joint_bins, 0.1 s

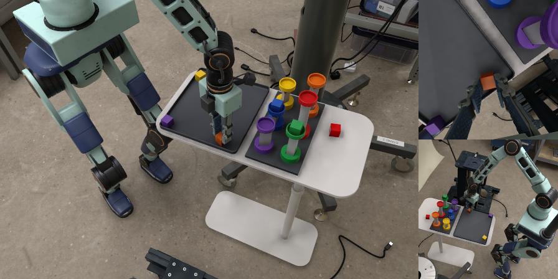R joints 8 53 26 106 -43 31 -37, 489 106 743, 0 0 -100, 100 -10 0, 26. Torso joints 343. Base. Camera 933 -329 1519, -46 40 -79, 71 70 -6

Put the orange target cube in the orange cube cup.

129 125 130 129 130 130 127 0 128 128 128 128
